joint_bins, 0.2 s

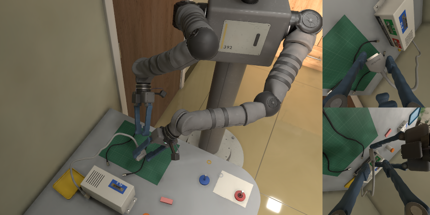R joints 115 -15 138 141 -6 -100 -64, 467 -363 168, 76 8 -65, 43 68 59, 35. L joints 64 -17 -77 58 -140 62 74, 539 -351 103, 22 -61 -76, 25 -72 65, 52. Camera 1095 -202 1154, -61 -8 -79, -14 99 1

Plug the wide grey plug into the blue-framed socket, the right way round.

128 128 128 128 128 128 128 71 128 128 128 128 128 128 128 74
